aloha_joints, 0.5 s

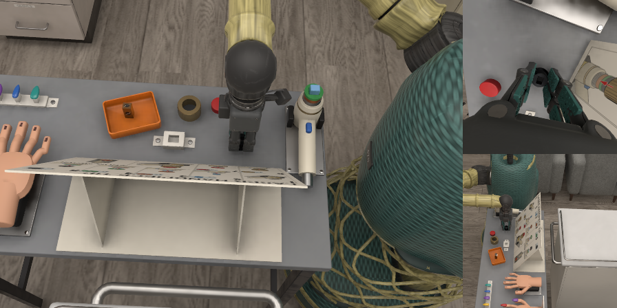R joints 112 31 91 127 112 88 -88, 486 24 25, 0 1 -100, -7 100 1, 25. Torso joints 395. Camera 489 485 844, 2 -46 -89, -99 -11 4
[1.951, 0.542, 1.586, 2.218, 1.956, 1.536, -1.542, 0.23, 0.395]

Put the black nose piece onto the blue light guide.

[2.004, 0.552, 1.635, 2.198, 2.039, 1.579, -1.553, 0.15, 0.396]
